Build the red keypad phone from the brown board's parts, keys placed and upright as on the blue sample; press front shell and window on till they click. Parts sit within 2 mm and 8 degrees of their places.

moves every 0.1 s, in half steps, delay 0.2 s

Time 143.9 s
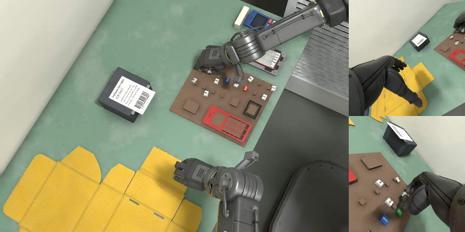C572 R499795377496600501403496524001t515529590i515548591m505537558r492535551l482534546e594735393 L493749291500600500588500453080t513510603i518411604m503410605r489410602l476412586e513694204

R531476504500508496500
R554474508501512494500
R575478509500512491500e547478527
R594480512501514489500
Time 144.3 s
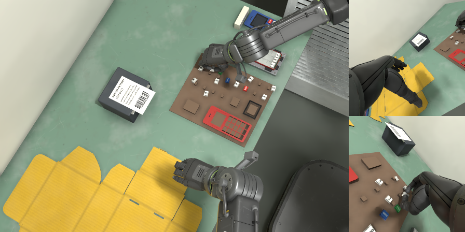C572 R502792378498600501404497527001t515529590i515548591m505537558r492535551l482534546e596734394 L492749291500600500588500453080t513510603i518411604m503410605r489410602l476412586e513694204

R608486511501514489500
R612492511501514489500
R613500514499514488500
R608506514499514488500
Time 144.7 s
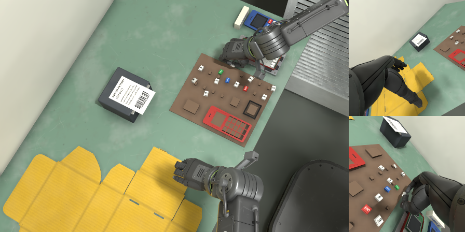C572 R519789380503600502407502535001t515529590i515548591m505537558r492535551l482534546e607730400 L493749291500600500588500453080t513510603i518411604m503410605r489410602l476412586e513694204

R599512512499514488500
R581518507500512491500
R557522505
R536524504500504496500
